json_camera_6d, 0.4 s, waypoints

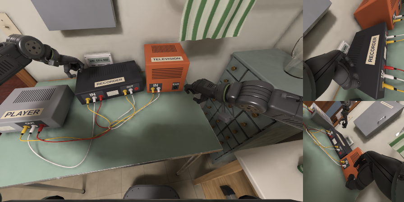R 159 -19 481, -20 30 93, -70 -71 8, 13, tips 14 21 90, 14 58 91, 5 37 62, -8 34 55, -18 33 50. L -352 -127 570, 0 64 77, -41 70 -59, 13, tips 14 -22 90, 14 -58 91, 5 -37 62, -9 -33 55, -18 -33 50. Base. Head 0 50. Camera 528, 0 -64 -77
{"right": {"position": [0.159, -0.019, 0.481], "rotation": [-0.687, 0.636, -0.350, -0.699, -0.711, 0.079], "gripper": 0.013, "thumb": [0.014, 0.021, 0.090], "index": [0.014, 0.058, 0.091], "middle": [0.005, 0.037, 0.062], "ring": [-0.008, 0.034, 0.055], "little": [-0.018, 0.033, 0.050]}, "left": {"position": [-0.352, -0.127, 0.570], "rotation": [0.912, 0.315, -0.263, -0.410, 0.699, -0.586], "gripper": 0.013, "thumb": [0.014, -0.022, 0.090], "index": [0.014, -0.058, 0.091], "middle": [0.005, -0.037, 0.062], "ring": [-0.009, -0.033, 0.055], "little": [-0.018, -0.033, 0.050]}, "base": [0.000, 0.000, 0.000], "head": [-0.002, 0.873]}

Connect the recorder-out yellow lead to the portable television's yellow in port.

{"right": {"position": [0.158, -0.020, 0.482], "rotation": [-0.690, 0.633, -0.352, -0.696, -0.714, 0.081], "gripper": 0.014, "thumb": [0.015, 0.021, 0.090], "index": [0.014, 0.058, 0.091], "middle": [0.006, 0.037, 0.062], "ring": [-0.008, 0.033, 0.055], "little": [-0.017, 0.033, 0.049]}, "left": {"position": [-0.352, -0.127, 0.570], "rotation": [0.914, 0.306, -0.266, -0.405, 0.699, -0.590], "gripper": 0.013, "thumb": [0.013, -0.021, 0.090], "index": [0.014, -0.057, 0.092], "middle": [0.005, -0.037, 0.062], "ring": [-0.009, -0.034, 0.055], "little": [-0.018, -0.033, 0.050]}, "base": [0.057, 0.071, -0.001], "head": [0.000, 0.872]}
